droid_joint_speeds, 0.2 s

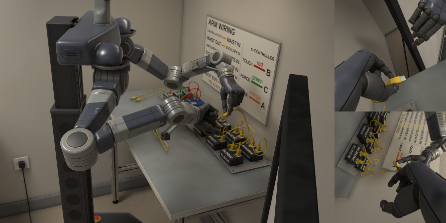R joints 98 69 -91 123 99 -40 -98, 455 -240 1053, 85 0 -53, 0 100 0, 19, tips 15 23 124, 15 71 125, 6 43 74, -10 40 66, -21 39 59. L joints 10 59 -46 78 76 -71 -22, 515 -97 1054, -6 -35 -93, -33 89 -31, 3, tips 17 -35 124, 16 -60 125, 7 -45 64, -10 -41 57, -22 -42 52. Torso joints 601. Base. Camera 222 -1323 1637, 4 90 -43, 100 -3 3

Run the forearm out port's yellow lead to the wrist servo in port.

[0.00, 0.00, 0.00, 0.00, 0.00, 0.00, 0.00, 0.80, 0.000, 0.000, 0.000, 0.000, 0.000, 0.000, 0.000, 0.000, 0.000, 0.000, 0.000, 0.000, 0.000, 0.000, 0.000, 0.40, -0.11, 0.09, 0.74, -0.45, 0.28, -0.07, 1.00, 0.000, 0.000, 0.000, 0.000, 0.000, 0.000, 0.000, 0.000, 0.000, -0.005, -0.004, -0.004, -0.003, -0.003, -0.007, 0.000, 0.000, 0.000, 0.00]
